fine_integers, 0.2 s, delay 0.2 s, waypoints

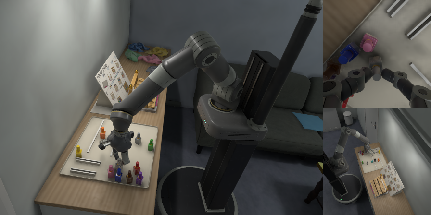R 572 179 855, 2 -4 -100, 52 -85 5, 16, tips 0 -21 175, 30 124 157, 0 18 178, -30 124 157. Base. Camera 558 920 1687, -16 -81 -57, -99 10 13
57198,17886,85490,29816,8394,172,1550,0,-2087,17535,3034,12445,15723,0,1793,17771,-3034,12441,15695,0,0,0

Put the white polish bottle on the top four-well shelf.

57219,17631,87583,29816,8393,173,0,0,-1633,17361,3034,12345,15823,0,980,17519,-3034,12241,15895,-30,0,0
